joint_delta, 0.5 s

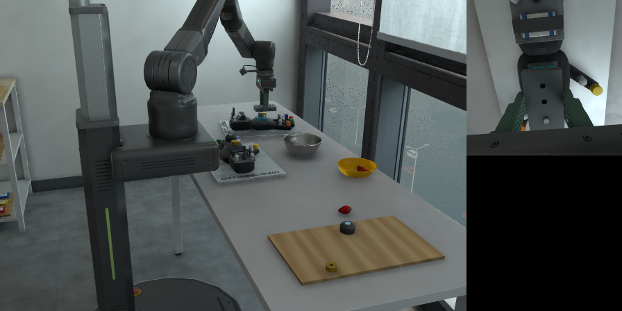R joints -51 66 60 0 54 59, 508 457 103, 0 0 -100, 13 99 0, 47. Torso joints 525. Base. Camera -165 -1411 637, 26 90 -35, 96 -28 0

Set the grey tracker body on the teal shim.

R500524498500477500490 B500500500
